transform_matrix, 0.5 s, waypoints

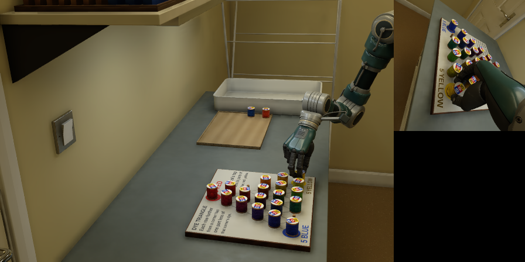R 480 -212 52, 5 1 -100, 99 12 5, 25, tips 15 27 124, 24 67 126, 6 69 125, -10 43 56, -22 42 51. Base. Camera 1589 511 708, -64 -68 -37, -72 69 -4
matrix: -0.124 0.991 0.053 0.480 0.992 0.124 0.006 -0.212 -0.001 0.053 -0.999 0.052; gripper: 0.025; thumb: 0.015 0.027 0.124; index: 0.024 0.067 0.126; middle: 0.006 0.069 0.125; ring: -0.010 0.043 0.056; little: -0.022 0.042 0.051
base: 0.000 0.000 0.000

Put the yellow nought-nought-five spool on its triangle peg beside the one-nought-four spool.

matrix: -0.071 0.996 0.051 0.477 0.997 0.072 -0.003 -0.220 -0.007 0.051 -0.999 0.089; gripper: 0.034; thumb: 0.015 0.023 0.124; index: 0.024 0.071 0.126; middle: 0.006 0.074 0.125; little: -0.022 0.042 0.050
